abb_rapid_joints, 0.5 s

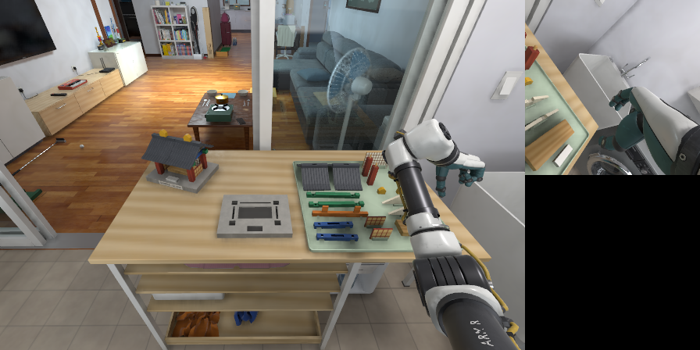R joints 44 40 66 -22 -96 51, 443 -676 207, -21 -27 -94, 9 -96 25, 63, tips 15 8 125, 24 86 126, 6 86 126, -10 40 67, -21 39 60. Torso joints 354. Base. Camera 93 -30 630, 77 -22 -60, -27 -96 1
MoveAbsJ [43.9,39.6,65.6,-22.4,-96.4,51.4], vmax, fine, tool0;
g_MoveTo 62.5;
Set_thumb [15.0,8.2,124.6];
Set_index [23.5,85.8,125.7];
Set_middle [5.8,85.6,125.7];
Set_ring [-9.9,40.1,66.5];
Set_little [-20.8,39.0,59.7];
Set_torso [354.0];
Set_base [0.0,0.0,0.0];

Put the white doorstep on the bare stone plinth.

MoveAbsJ [35.8,42.2,68.8,-6.7,-102.5,72.6], vmax, fine, tool0;
Set_thumb [15.2,8.8,124.5];
Set_index [23.6,85.6,125.7];
Set_ring [-10.0,40.2,66.8];
Set_little [-20.4,39.1,59.7];
Set_base [0.1,-0.1,0.0];
